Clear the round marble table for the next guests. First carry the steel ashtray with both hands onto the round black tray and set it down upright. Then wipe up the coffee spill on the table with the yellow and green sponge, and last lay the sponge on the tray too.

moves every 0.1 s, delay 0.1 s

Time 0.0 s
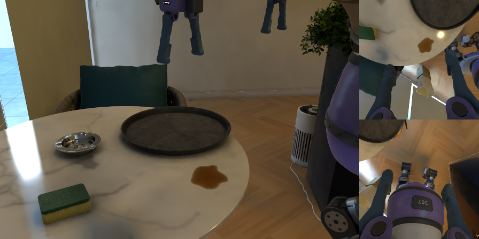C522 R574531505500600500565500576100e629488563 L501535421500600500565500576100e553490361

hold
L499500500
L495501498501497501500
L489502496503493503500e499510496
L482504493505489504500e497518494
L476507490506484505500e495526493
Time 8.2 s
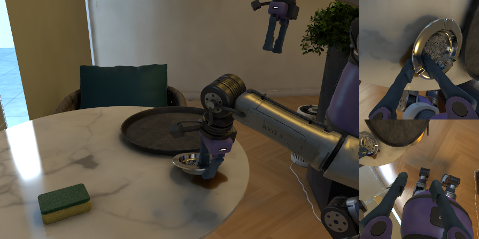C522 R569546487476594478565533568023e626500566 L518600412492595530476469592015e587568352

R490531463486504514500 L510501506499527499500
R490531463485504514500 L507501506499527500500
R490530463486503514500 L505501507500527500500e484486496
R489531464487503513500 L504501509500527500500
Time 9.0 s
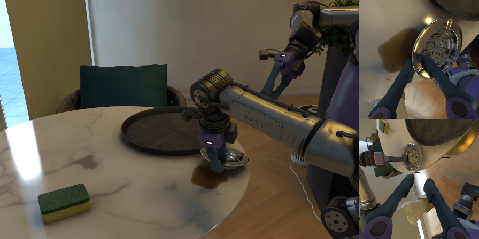C522 R559575456443566451550576542021e617531557 L525600419517595526550469581015e572557351

R483535481498501503500 L502505510504519497500
R485530486 L502506508505514496500
R488523491500501501500 L501505506505510497500
R491516495 L500505504503507498500
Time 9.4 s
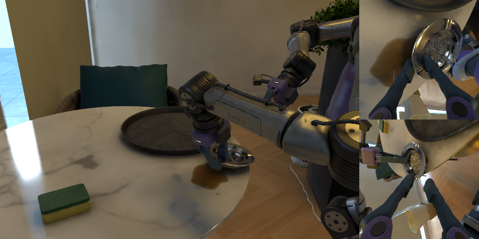C522 R553589448440562450548579539021e616543549 L526602423530592527567460562015e566555353

R495508498 L500503502501504499500
hold
L500502500
R500500500
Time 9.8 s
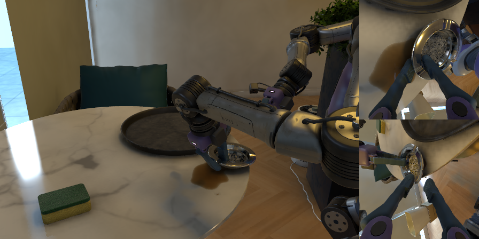C522 R551592447439562450548579539021e616544547 L525602424533590527570457558015e565554354

hold
hold
hold
hold
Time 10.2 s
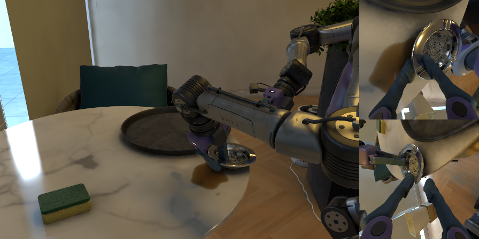C522 R551592447439562450548579539021e616544547 L526602424533590527570457558015e565554354

L500500500500500500500
hold
hold
hold
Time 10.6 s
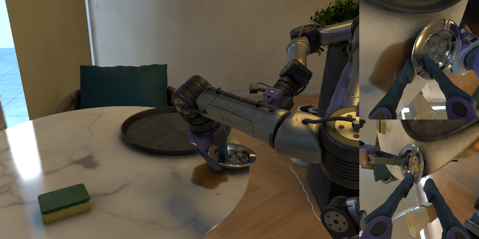C522 R551592447439562450548579539021e616544547 L526602424534590527570457557015e565554354

R499501499 L500501500500500501510
R495506494 L499501500500500501508
R491512489 L499502501
R488516487 L499501501
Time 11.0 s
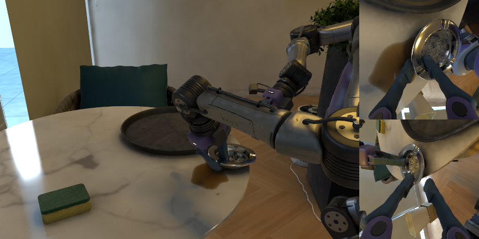C522 R549594445439562450548579539021e615546544 L525602424533590527570457557023e565554354

R487517488
R489514490 L499499501
R492510493
R496505496
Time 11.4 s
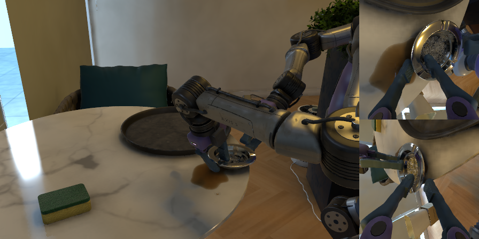C522 R544600440439562450548579539021e614549537 L525602425533590527570457557023e565554354

hold
hold
R500500501500500500486 L500500500500500500487
hold
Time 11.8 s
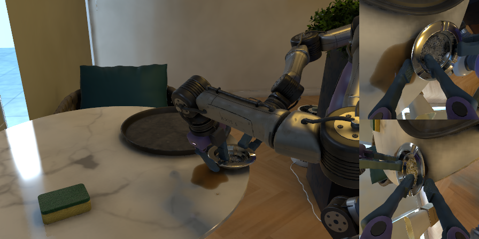C522 R544601440439562450548579539021e614549536 L525602425533590527570457557023e565554354

hold
hold
hold
hold
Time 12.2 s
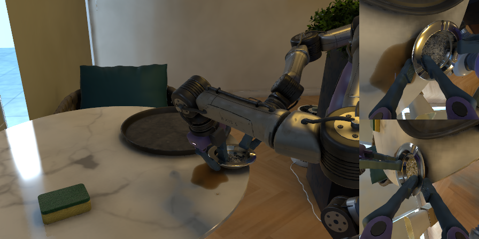C522 R544601440439562450548579539007e614549537 L525602425533590527570457557015e565554354

hold
hold
R500491500 L500491500
R500482500 L500482500
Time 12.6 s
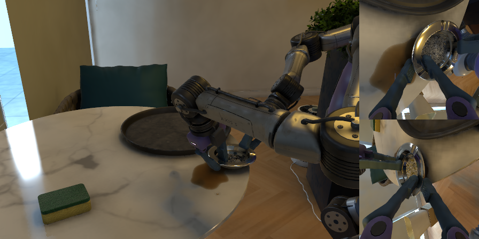C522 R544601440439561450548579539007e614548537 L525602425533590527570457557015e565554354

R499477501 L499476501
R497476504 L497475504
R492479513 L492480514
R488486522 L488487523
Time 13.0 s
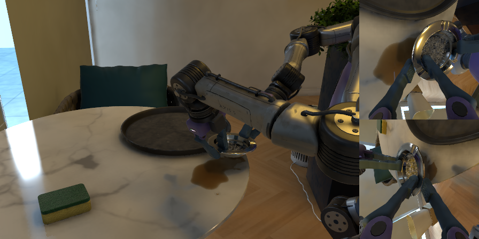C522 R543590442439562450548579539007e612541540 L524592426533590528570457557015e560550355

R487493522 L488493523e474468507
R489498519 L490498519e478467506
R490500517e501490508 L491500518e481473508
R489500517 L490501517e485493512
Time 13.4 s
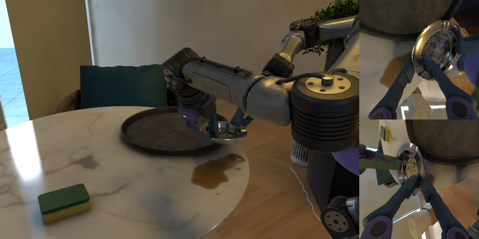C522 R538588451439561449547579539007e613537545 L519589435533590527570457558015e550537359

R487500520 L487501520500500501500e487519519
R484501528 L484502528e486539530
R480500535 L480501535
R478500539 L478500539
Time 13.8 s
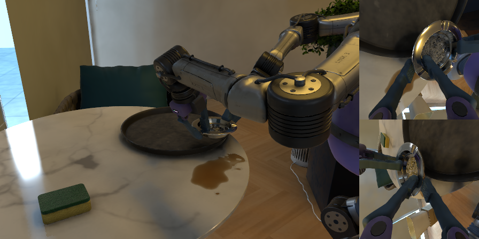C522 R530588464439561450547579539007e614531550 L512589448533590527570457557015e543550371

R477500541 L477500541
R477500541 L477500541
R477500541 L477500541
R477500541 L477500541
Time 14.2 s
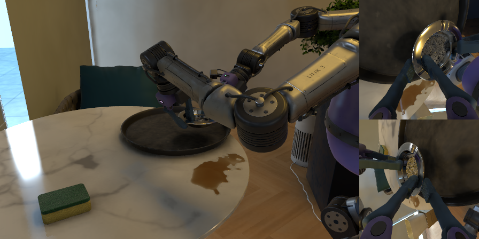C522 R521588480439561450547579539007e616531554 L503589464533590527570457557015e535558393

R476501540 L477501541
R477501539 L477501539
R478503537 L479503537
R483511529 L483511529
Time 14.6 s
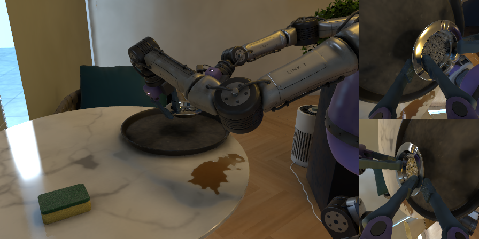C522 R511588497440561449548579539007e618540554 L493589482533590527570457557015e530556415

R488518520 L488519520
R493522509 L494523510
R497522503 L498522503
R500517500 L500517500
